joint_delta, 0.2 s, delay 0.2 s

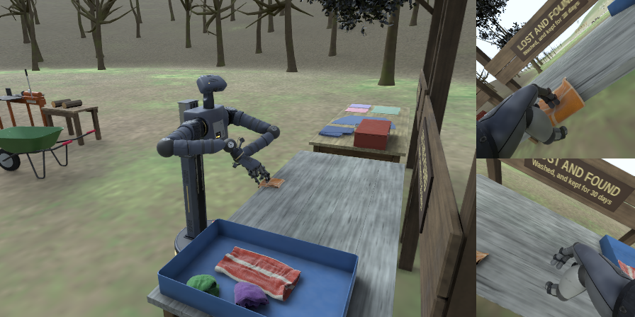R joints 91 79 -94 121 65 -49 56, 516 -284 962, 8 26 -96, 100 1 9, 34, tips 15 22 124, 24 71 125, 6 71 125, -10 40 66, -22 39 60. L joints 74 10 -122 120 5 -106 123, 428 -4 802, 43 0 -90, -90 0 -43, 47, tips 15 -16 125, 24 -77 125, 6 -78 125, -10 -40 66, -21 -39 59. Torso joints 650. Base. Camera 1160 -1661 1616, -45 82 -34, 88 47 -2

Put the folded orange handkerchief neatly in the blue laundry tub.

R499500499499498501501501t500499500i500500500m500500500r500500500l500500500 L480526532475477535458501t500500500i500500500r500500500l500500500 T501 B500500500
